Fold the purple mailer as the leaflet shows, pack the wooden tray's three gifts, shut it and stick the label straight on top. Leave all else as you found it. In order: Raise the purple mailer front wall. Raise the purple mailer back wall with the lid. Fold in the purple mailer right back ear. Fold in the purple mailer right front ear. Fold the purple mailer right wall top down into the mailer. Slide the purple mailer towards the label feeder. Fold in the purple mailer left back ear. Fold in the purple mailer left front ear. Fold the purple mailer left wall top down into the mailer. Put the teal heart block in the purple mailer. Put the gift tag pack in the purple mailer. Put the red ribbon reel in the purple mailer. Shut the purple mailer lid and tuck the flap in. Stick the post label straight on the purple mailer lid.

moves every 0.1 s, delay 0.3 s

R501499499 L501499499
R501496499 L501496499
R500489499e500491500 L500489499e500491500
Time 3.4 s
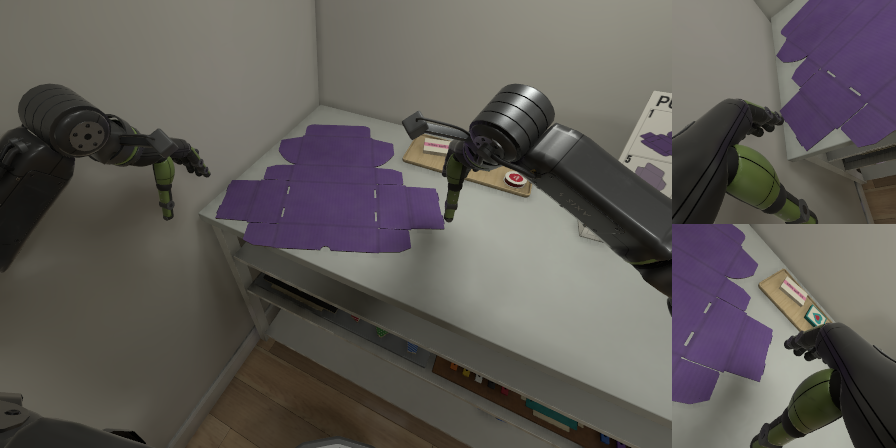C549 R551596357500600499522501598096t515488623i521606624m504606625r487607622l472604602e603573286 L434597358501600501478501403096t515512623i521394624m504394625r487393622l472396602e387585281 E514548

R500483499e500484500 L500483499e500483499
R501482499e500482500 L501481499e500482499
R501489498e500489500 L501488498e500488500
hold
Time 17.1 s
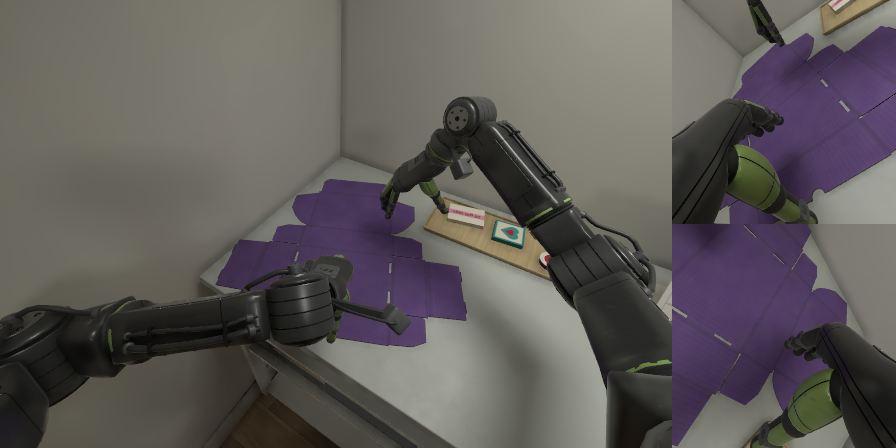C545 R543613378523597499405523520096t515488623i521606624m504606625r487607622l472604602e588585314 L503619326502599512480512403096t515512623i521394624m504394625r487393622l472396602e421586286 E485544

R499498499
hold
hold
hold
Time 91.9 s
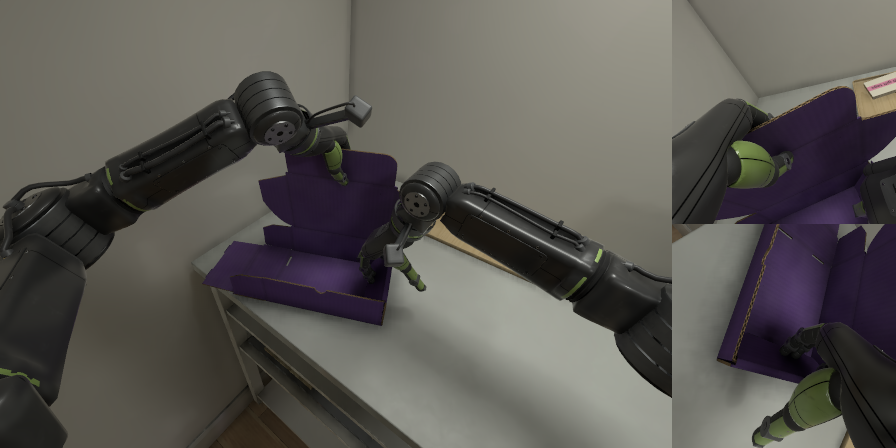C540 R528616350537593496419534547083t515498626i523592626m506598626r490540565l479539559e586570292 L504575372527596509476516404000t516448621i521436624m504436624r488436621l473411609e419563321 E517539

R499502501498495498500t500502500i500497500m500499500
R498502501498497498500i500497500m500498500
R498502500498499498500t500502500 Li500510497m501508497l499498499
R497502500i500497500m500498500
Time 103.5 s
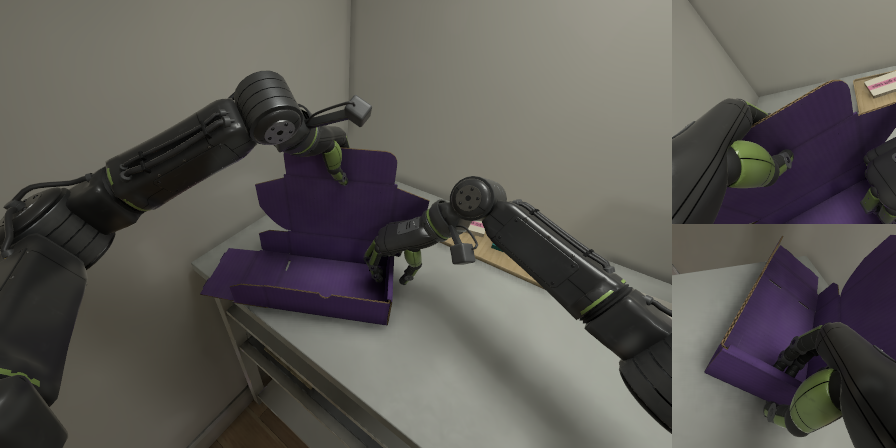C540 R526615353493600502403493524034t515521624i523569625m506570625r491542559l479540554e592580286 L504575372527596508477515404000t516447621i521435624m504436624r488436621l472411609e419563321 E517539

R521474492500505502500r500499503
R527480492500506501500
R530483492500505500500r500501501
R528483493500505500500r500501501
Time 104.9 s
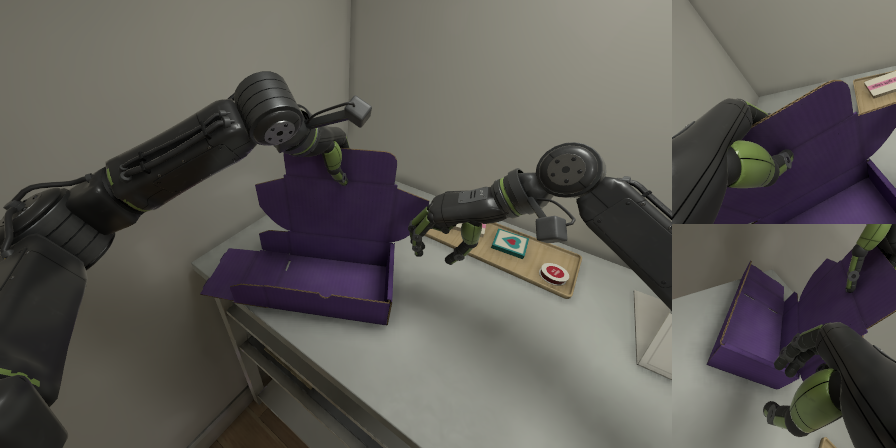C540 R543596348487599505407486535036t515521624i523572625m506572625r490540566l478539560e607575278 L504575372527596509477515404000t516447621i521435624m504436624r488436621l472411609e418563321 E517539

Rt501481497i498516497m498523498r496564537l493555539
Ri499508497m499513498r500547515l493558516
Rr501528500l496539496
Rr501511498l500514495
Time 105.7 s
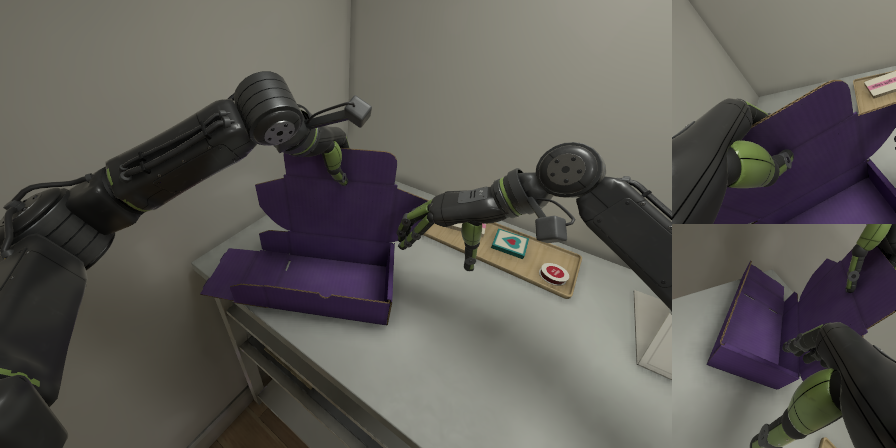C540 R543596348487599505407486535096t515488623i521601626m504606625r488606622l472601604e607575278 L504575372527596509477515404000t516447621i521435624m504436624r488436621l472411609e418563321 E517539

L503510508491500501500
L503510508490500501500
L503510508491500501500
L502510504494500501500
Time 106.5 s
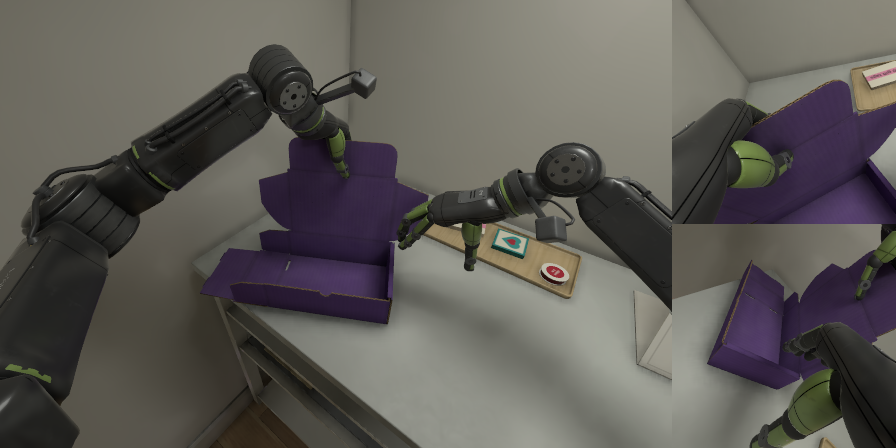C540 R543596348487599505407486535096t515488623i521601626m504606625r488607621l472602604e607575278 L505575378524597493477499403000t516447621i521435624m504436624r488436621l472411609e426560324 E517539

hold
hold
R506497506498502500500t500516501i500491500m500488500r500488500l500489505
R511494513497504500500r500487500
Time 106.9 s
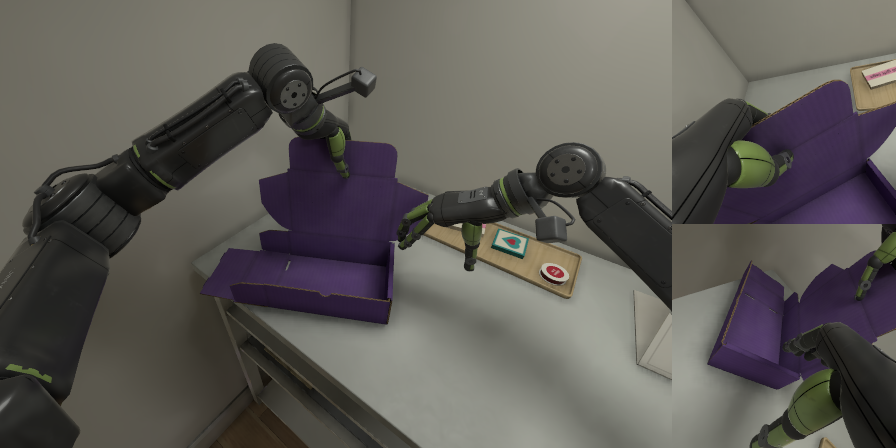C540 R543596348487599505407486535096t515488623i521601626m504606625r488607621l472602604e607575278 L505575378524597492477498403000t516447621i521435624m504436624r488436621l472411609e426560324 E517539

R512492516497504500500t500513500i500491499m500489500r500488500l500488504
R512493515497504499500t500512500i500492499m500488500r500488500l500488501
R512493515497504499500t499514500i500489500m500488500r500488500l500490500
R512494515497505499500t500514500i500488500m500488500r500488500
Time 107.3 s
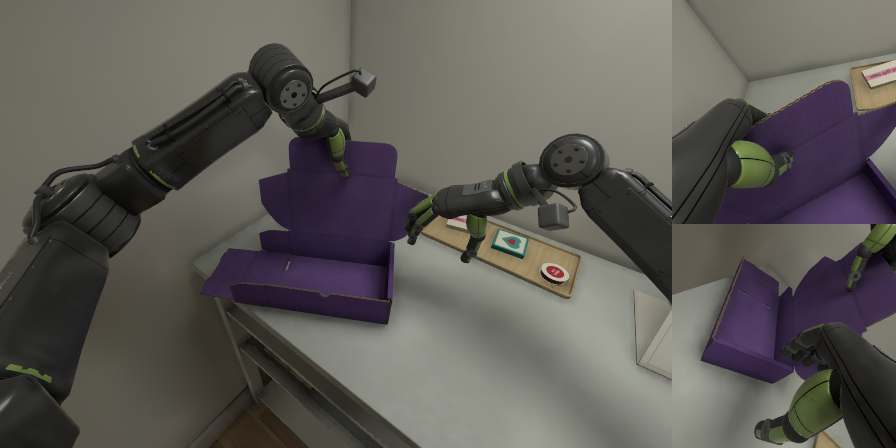C540 R546594352487599502409487540074t516504624i521592626m504594625r488594621l473588609e605572280 L505575378524597493477498403000t516447621i521435624m504436624r488436621l472411609e426560324 E517539

R512494515497505499500t500511500i500488500m500488500r500488500l499492499
R512494515497504499500t500508500i500488500m500488500r500488500l500497500
R512493515497504500500t500502500i500498500m500499500r500495500l500498500
R511494515498504500500t501514497i500492499m500497499r500496500l500498500
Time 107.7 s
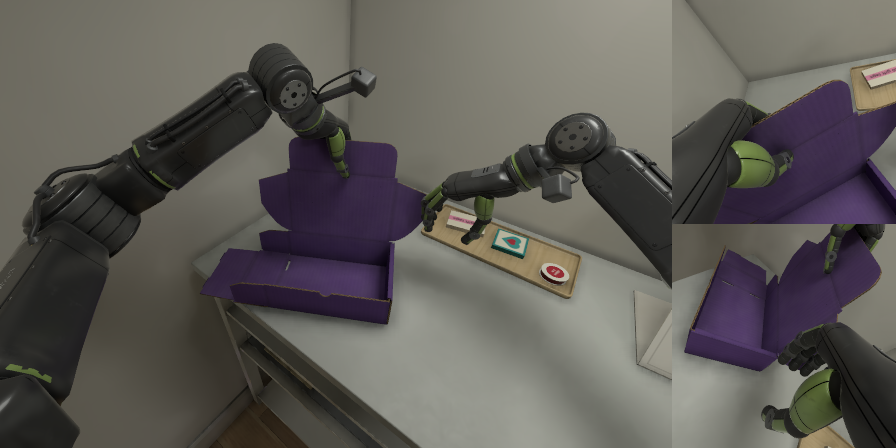C540 R552592359489599498412491546043t515520624i521577625m504578626r488578622l473576609e602568284 L505575378524597492477498403000t516447621i521435624m504436624r488436621l472411609e426560324 E517539

R508496516498504499500t500503499i500497499
R505499519498504499500t501512497i500491498m500493499
R502501520500504499500t500498501i500500501m500500501
R499503519501504499500t500507499i500496500m500499500
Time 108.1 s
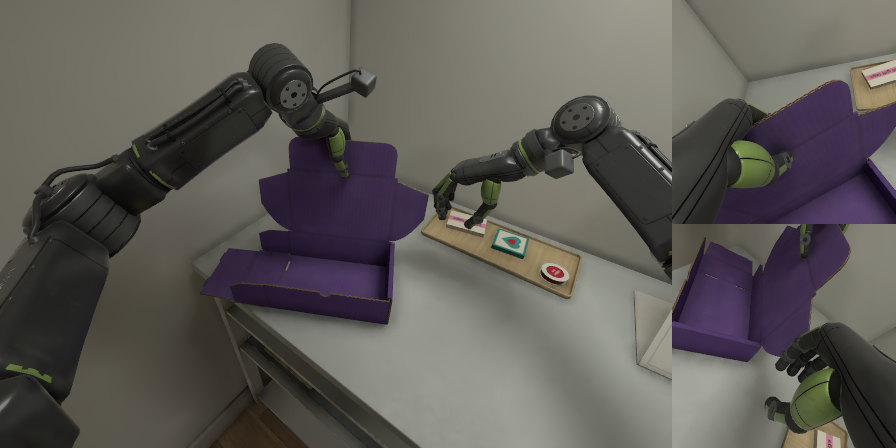C540 R556590366489599494415493552025t516530623i521568625m504572625r488570622l472573609e596563288 L505575378524597493477498403000t516447621i521435624m504436624r488436621l472411609e426560324 E517539

R496503518t499492502i500504501
R494503517501501501500m500499500
R490502512501499502500
R487502506502497502500i500501500e462482509
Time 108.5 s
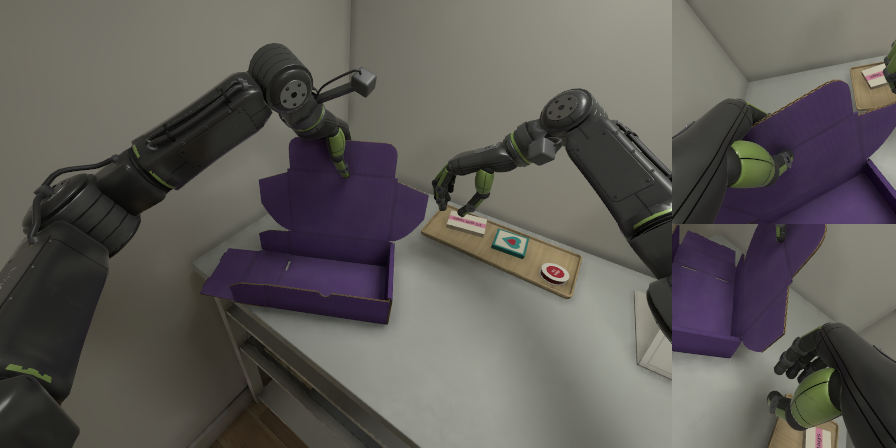C540 R556591375489599495417494556020t515532623i521566625m504570625r488570622l472572609e585557293 L505575378524597492477498403000t516447621i521435624m504436624r488436621l472411609e426560324 E517539

R489501501502497502500e468485506
R496501499
hold
hold
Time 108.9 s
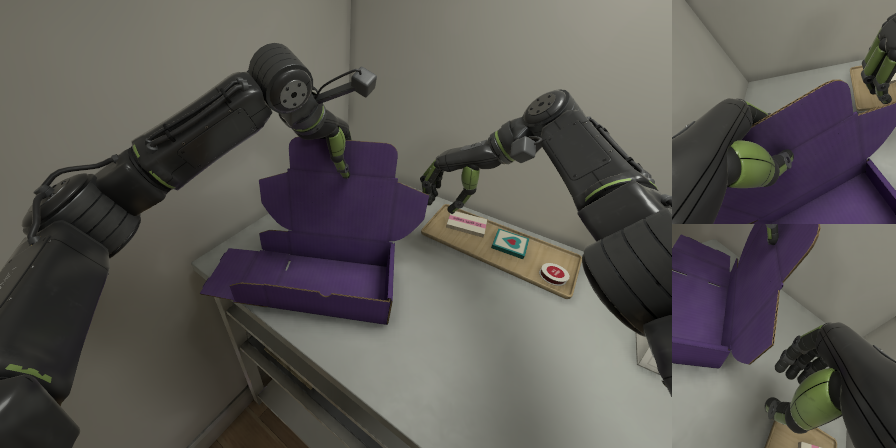C540 R551592379486599496416490553029t515525624i521569625m504570625r488570622l472572609e569550297 L505575378524597492476498403000t516447621i521435624m504436624r488436621l472411609e426560324 E517539

hold
R500499498 Lt503479487m500507498r500502500
hold
hold
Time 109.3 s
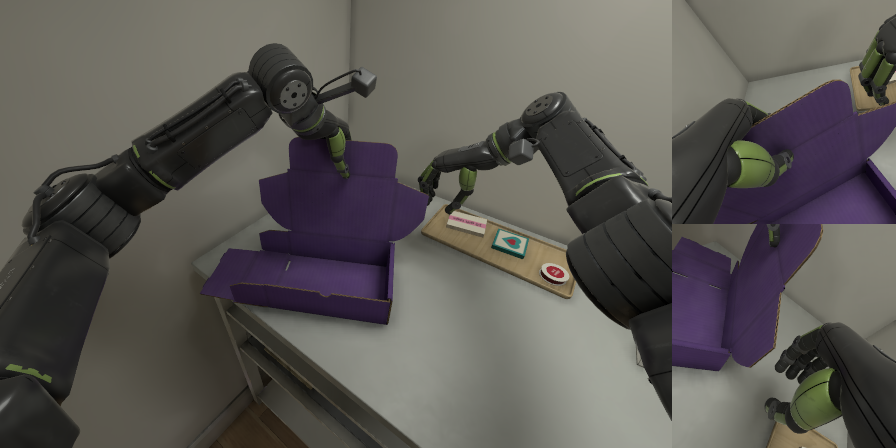C540 R551593379486599496416490553030t515525624i521569625m504570625r488570622l472572609e568550297 L505575378524597492477498403000t516447621i521435624m504436624r488436621l472411609e426560324 E517539

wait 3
R501500499
Lr500503499
R501500498
hold
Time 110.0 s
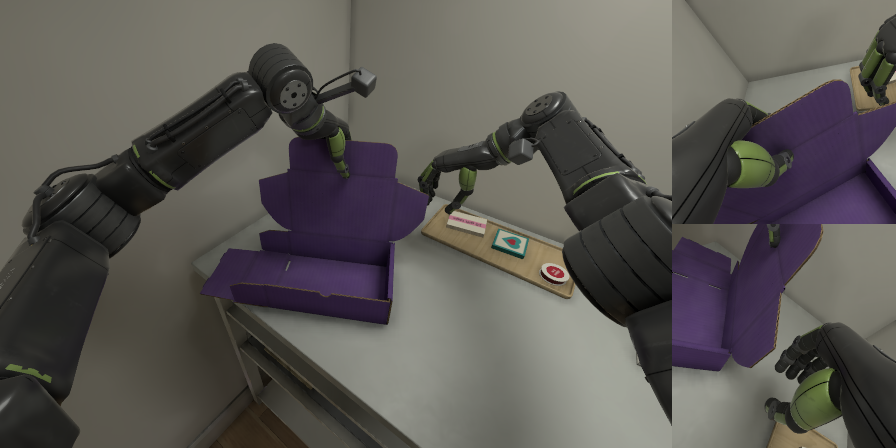C540 R551592378486599496416490553030t515525624i521569625m504570625r488570622l472572609e567549297 L505575378524597492476498403000t517447621i521435624m504436624r488436621l472411609e426560324 E517539

hold
hold
hold
L502509498 B500500501
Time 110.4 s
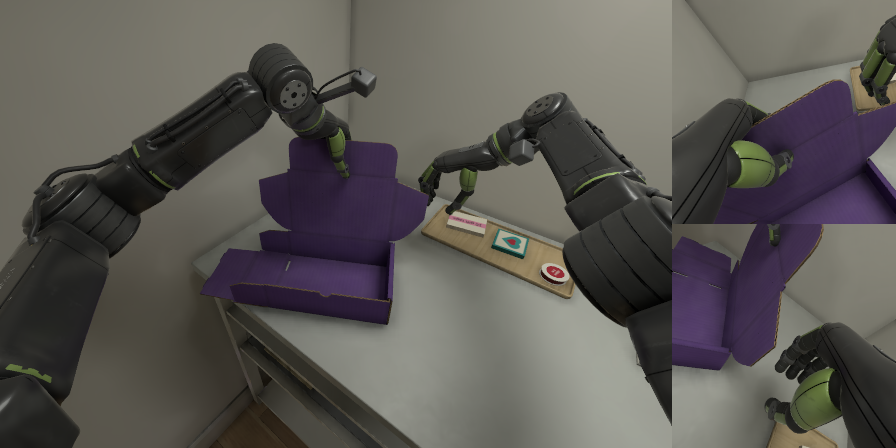C540 R551593378486599496416490553030t515525624i521569625m504570625r488570622l472572609e567549297 L505575378524597492476498403000t517447621i521435624m504436624r488437621l472411609e426560324 E517539

hold
hold
L501509497
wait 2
L500499499500500500500
hold
L501500499
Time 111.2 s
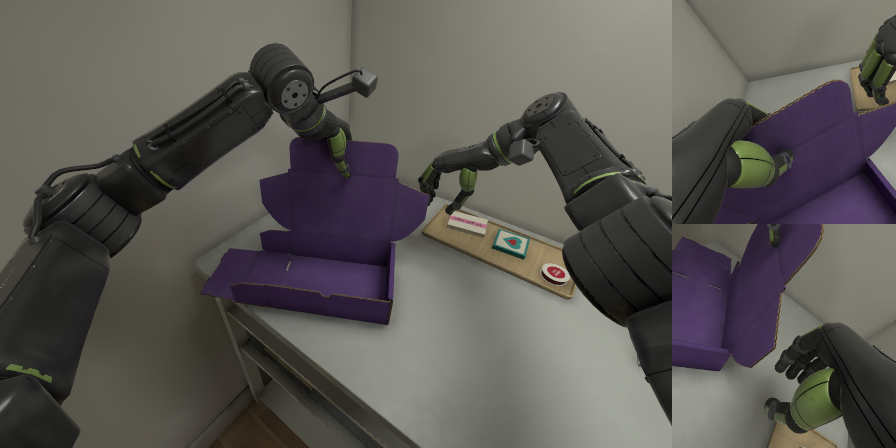C540 R551593378486599496416490553030t515525624i521569625m504570625r488570622l472572609e567549297 L505575378524597492476498403000t517447621i521435624m504436624r488437621l472411609e427560324 E517539

hold
R500498499500501500500e514509499
R501498500501503500500e536518494
R501500496501504500500e549521488
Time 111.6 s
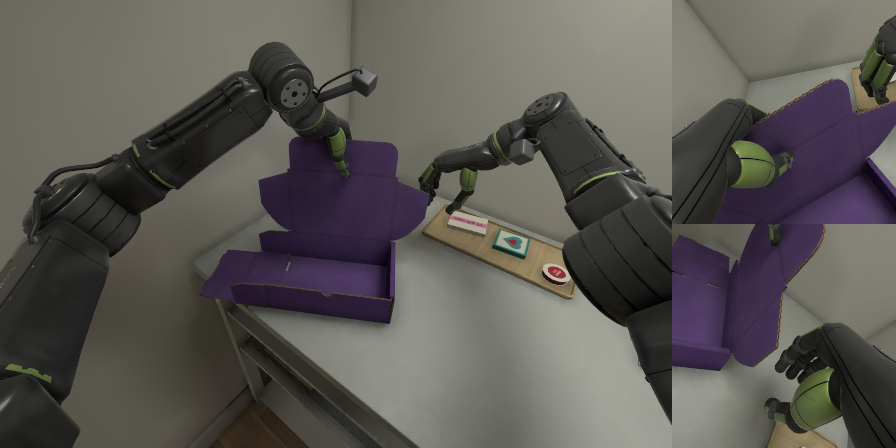C541 R551593378486599496416490553030t515525624i521569625m504570625r488570622l472572609e567549297 L505575378524597493476499403000t517447621i521435624m504436625r488437621l472411609e427560323 E517539

R498501492500504500500e538516489
R497500493500504500500
R496498495501505500500
R496499495502508500500
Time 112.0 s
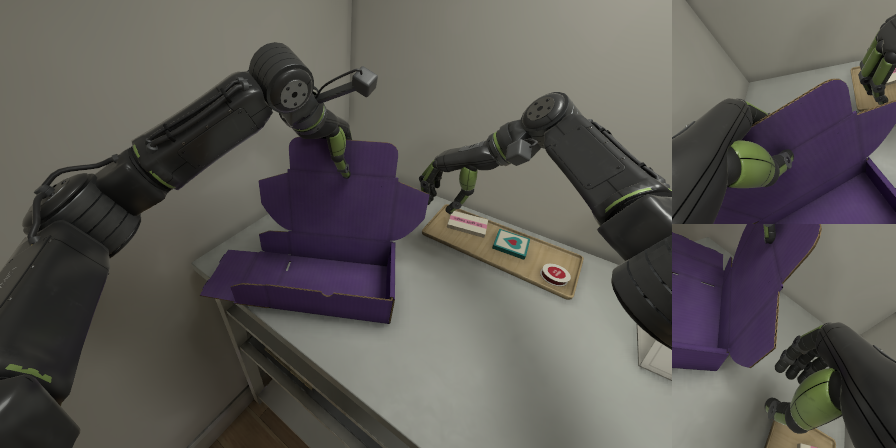C541 R551593378487599497419491558030t515525624i521569625m504570625r488570622l472572609e583556293 L505574378524597493476498403000t517447621i521435624m504436625r488437621l472411609e426560323 E517539

R496499495502508501500
R493499496503506503500
R492500493504501505500
R495500485504492506500 Lt502479487i499516494
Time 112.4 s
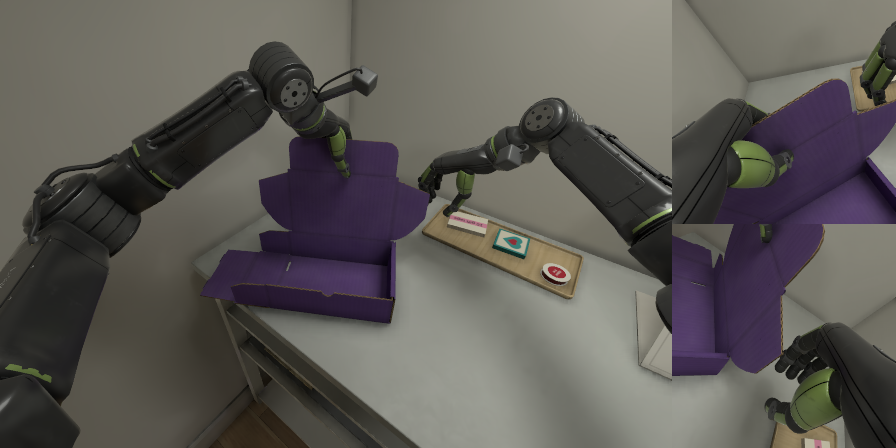C541 R549592376486599501425489566030t515525624i521569625m504570625r488570622l472572609e592559290 L505574378524597493476498403000t517447621i521435624m504436625r488437621l472411609e426560324 E517539

R499499478504486506500
R499499476504484506500
R498500477503484507500
R497501478503484507500 Li500513496
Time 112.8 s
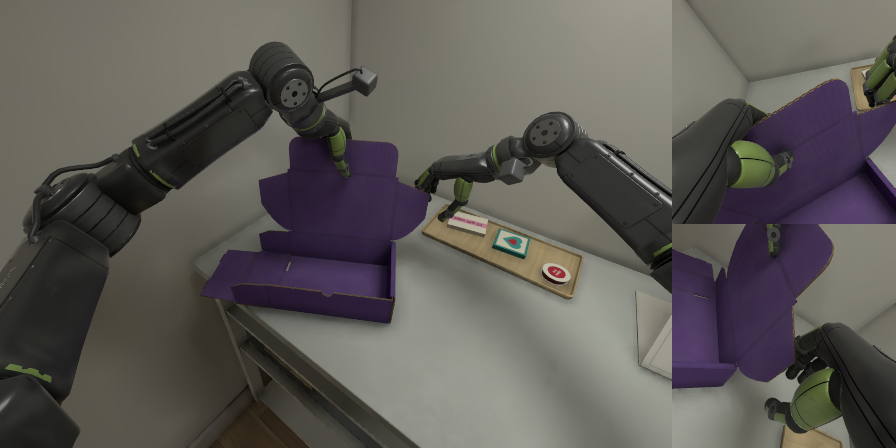C541 R547593371478597505421479558030t515525624i521570625m504570625r488570622l472572609e598564286 L505574378524597492476498403000t516448621i520435624m504436625r488437621l472411609e426560324 E517539

R495502479503484507500
R492504480502485507500 Lt503476486i500511496
R487504481503487507500e500510497
R480504483505490504500
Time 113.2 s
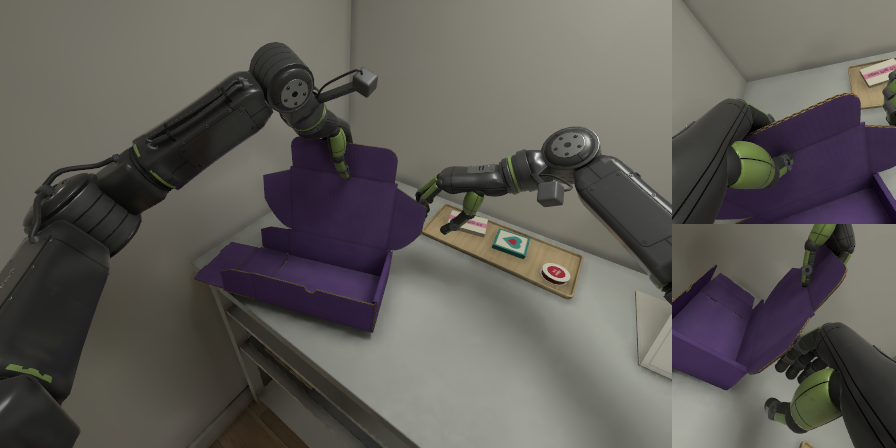C540 R545593362467594503413468537030t515525624i521570625m504570625r488570622l472572609e601570283 L505575377523597492475498403000t515449621i520437624m504436625r488435621l472411609e426560324 E517539

R476505487507493501500 Lt504476486
R472504494507494498500
R472504502505495496500
R473504510502497495500
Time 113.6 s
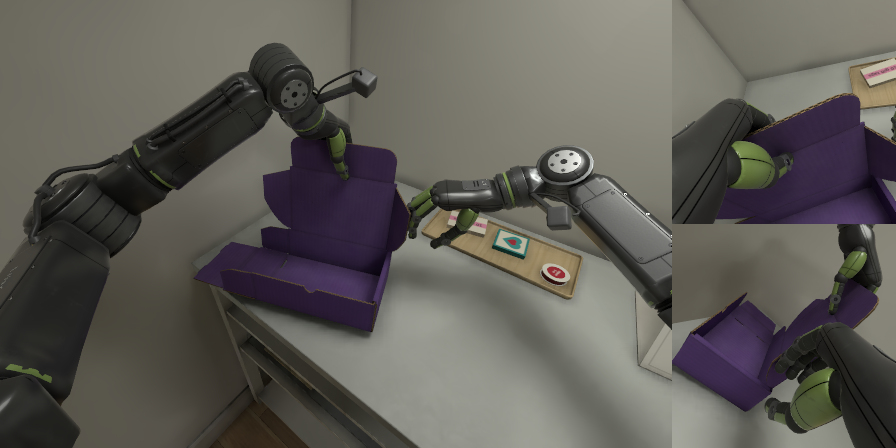C540 R537595355460592504411460520029t515525624i521569625m504569625r488570622l472572609e601575282 L505575378523597492476498403000t515449621i520437624m504436625r487435621l472411609e426560324 E517539

R478504513500499495500
R483504511498500496500
R488502508498500497500 Li500515495m501507497l499501500
R491501507498500498500l499504500
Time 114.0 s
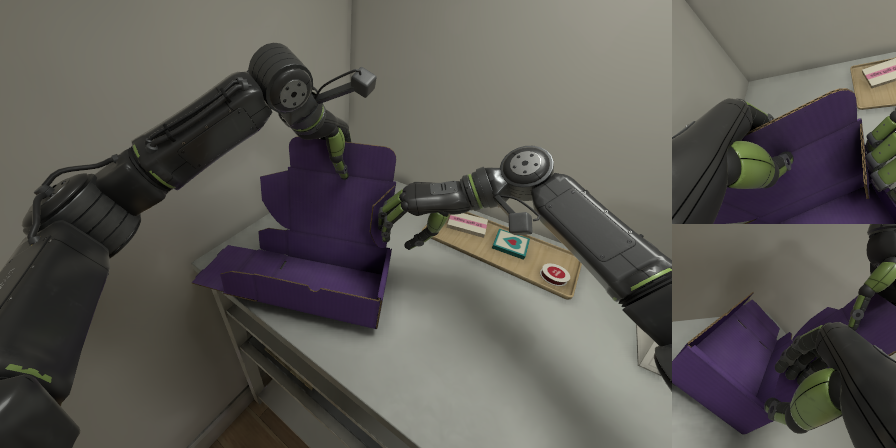C541 R527598358465594506408465515029t515525624i521569625m504569625r488569621l473569609e594574287 L505575378524597492476498403000t515447621i520435624m504436625r488437621l472411609e426560323 E517539

R493501506498500498500l498503500 Li500517494l501500500
Rl498503500 Ll501501500
R499498495498502499500
R497495480495507497500
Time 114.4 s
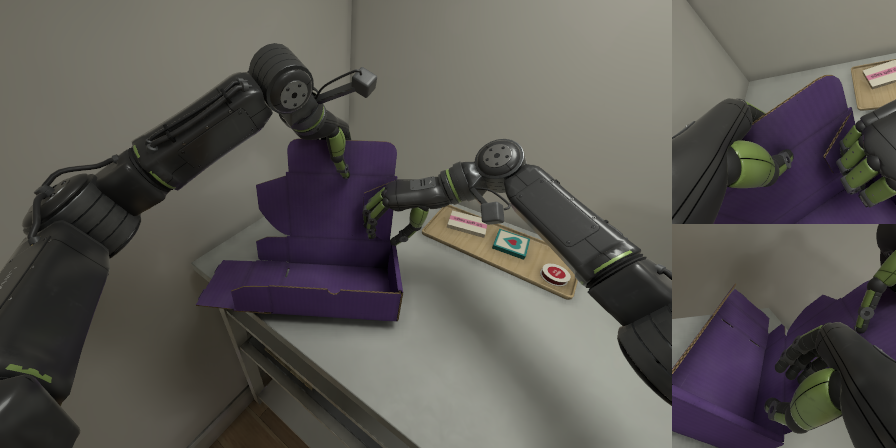C541 R522599361468595502406468516029t515525624i521569625m504569625r488570622l474572609e586572290 L505575378524597492477498403000t516447621i520434624m505437625r488438621l471412609e426560323 E517539

R495494469494512495500e532497484
R495495465497517494500l499500500
R494496466501520493500
R493497466503520493500
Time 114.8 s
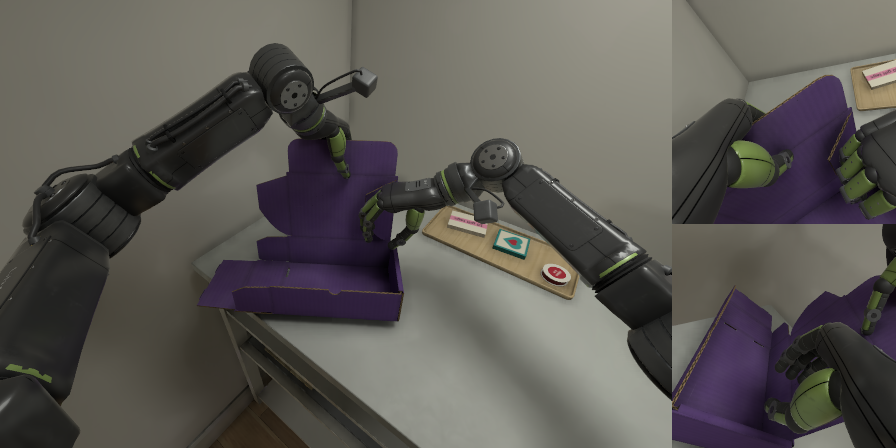C541 R521598354473596500407474527029t515525624i521569625m504569625r488570622l472573609e594571287 L505575378524597492476498403000t516447621i520434624m505437624r488438621l472413610e427560323 E517539

R491498471501521494500l500499500
R487500481498524495500l501499500 L500497499
R484502490496526496500 L500495500
R484503493495526497500 L500494500
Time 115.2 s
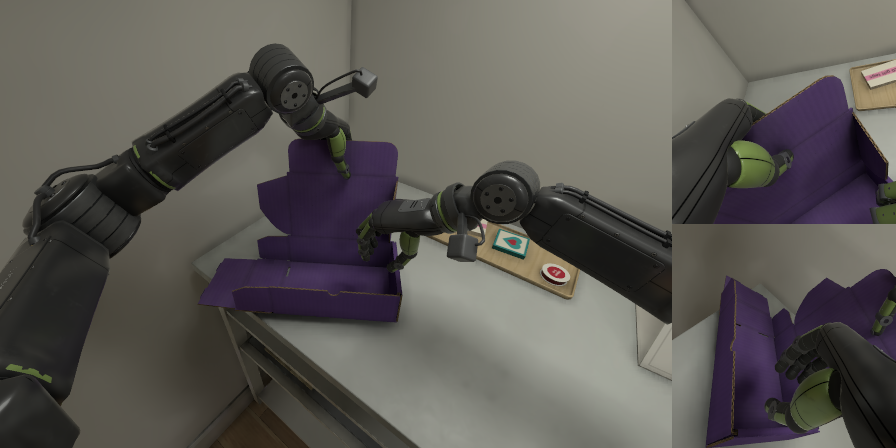C540 R518597341485599509417483553029t515525624i521569625m504569625r488570622l472573609e606565280 L505575378524597492476498403000t516447621i520434624m505437624r488438621l472413610e426560324 E517539

R484504494495527498500 L500494499
R485504495496527498500
R486505496496527497500
R488509498495527498500e470497516
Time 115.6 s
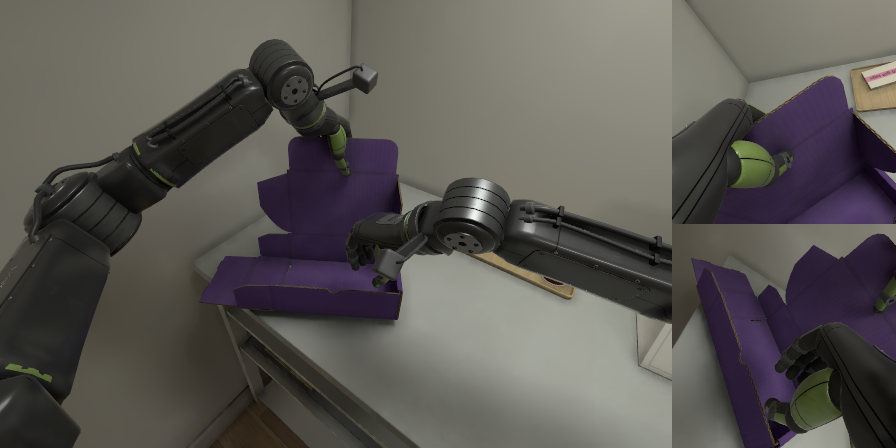C541 R512599338494600506444491582029t515525624i521569625m504569625r488570622l473572609e600561285 L506573378524597492476498403000t516447621i520434624m505437625r488438621l472413610e427559324 E517539

R490513500495526499500e470500514
R492516503495526499500e471504512
R495515503496522499500e475505509
R498507501498512500500
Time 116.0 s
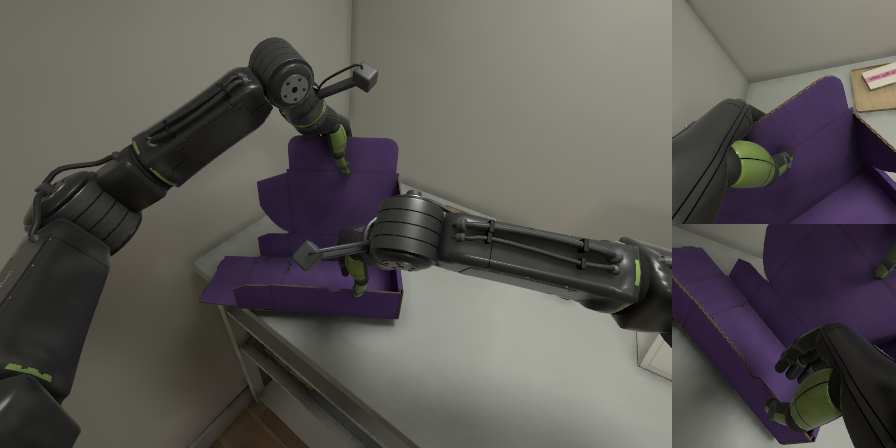C540 R507604337499600501481499598029t515525624i521569625m504569625r488570622l473572609e587560292 L506573378524597493476498403000t516447621i520434624m505437625r488438621l472413610e427559324 E517539

R500501499
R501499499500500500500
hold
hold
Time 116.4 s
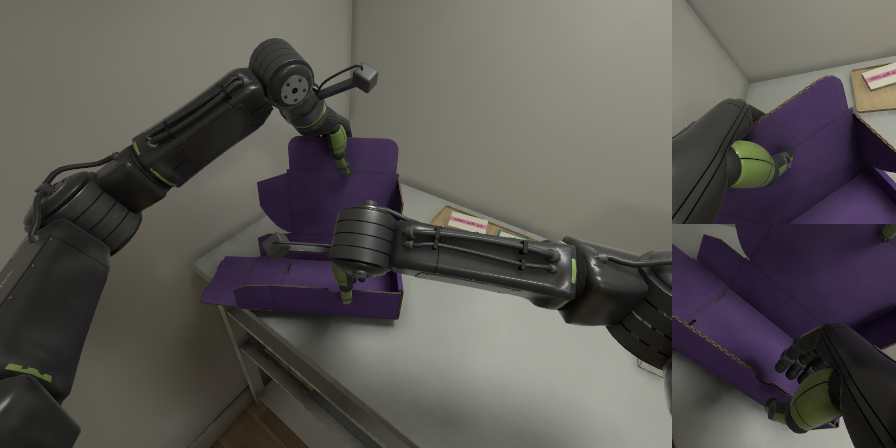C541 R505608338500600497502503600029t515525624i521569625m504569625r488570622l473572609e580562294 L506574378524597492476498403000t516447621i520434624m505436625r488438621l472413610e427560324 E517539

hold
R500498499
hold
hold
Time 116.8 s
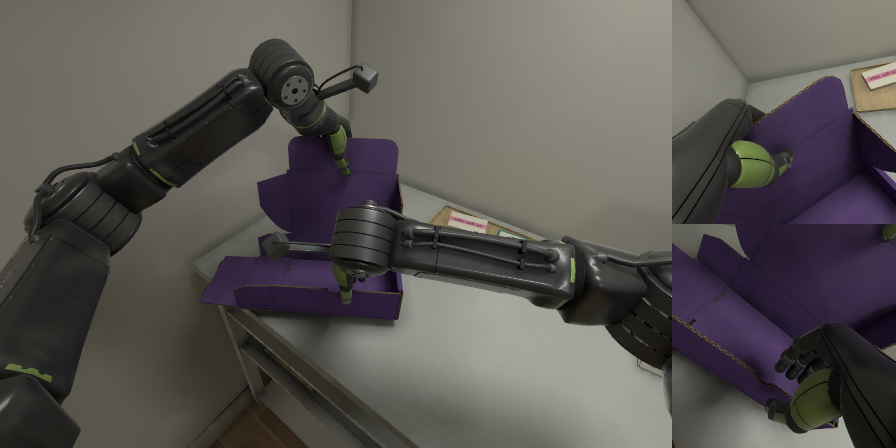C541 R505608338500600497502503600029t515525624i521569625m504569625r488570622l473572609e580561294 L506574378524597492476498403000t516447621i520434624m505437625r488438621l472413610e427560324 E517539

hold
L500500494502500500500
L500501489504500500500
L499502488505500500500
L500501488506500500500t502479488i501516495r500501500l500501500
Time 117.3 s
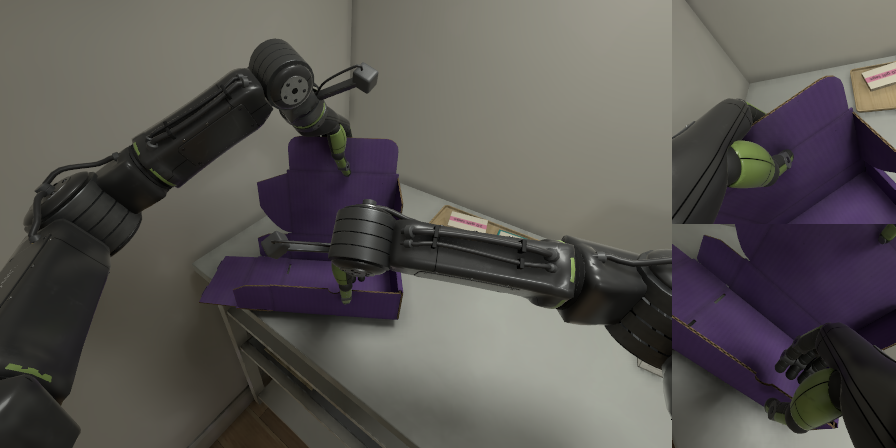C541 R505608338500600497502503600029t515525624i521569625m504569625r488570622l473572609e580561294 L505574376524597494476500403000t516447621i520434624m505437625r488438621l472413610e426560323 E517539

L500502488505500500500
L500502488504500499500
L500501492503500500500
hold
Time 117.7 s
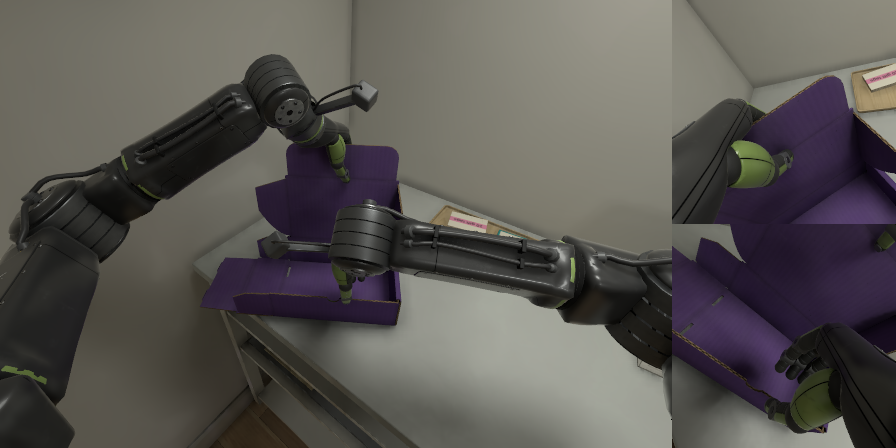C541 R505608338500600497502503600029t515525624i521569625m504569625r488570622l473572609e580561294 L505575373524597502476508403000t517447621i521434624m505436625r488438621l472414610e422562322 E517539

hold
hold
R506512495500496500500
R510524491500493500500
R508528493500495500500
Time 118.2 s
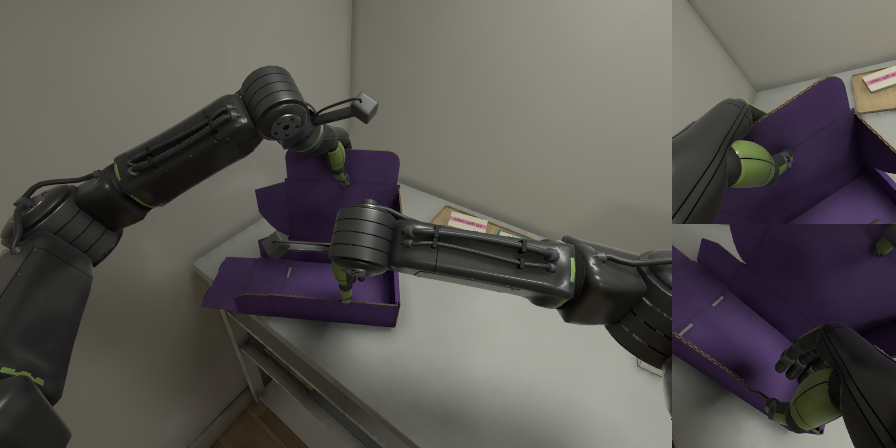C540 R505608338500600497502503600029t515525624i521569625m504569625r488570622l473572609e580561294 L505575371525597505477511403000t517447621i521434624m505436625r488438621l472414610e421563321 E517539

R503528497
R501528499
R501526499e498512499
R501515499
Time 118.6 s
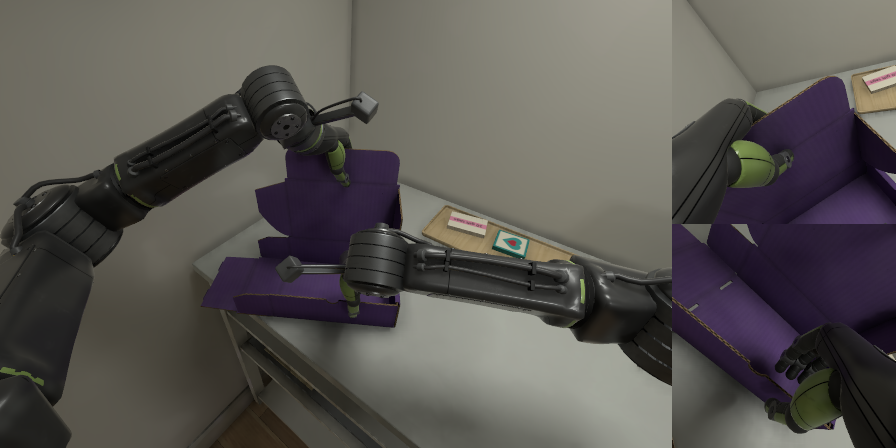C540 R508618336500600497495503600029t515525624i521569625m504569625r488570622l473572609e584568292 L505575371524597505477511403000t517447621i521434624m505436625r488438621l472414610e421563321 E517539

R500504499
hold
hold
L501499499
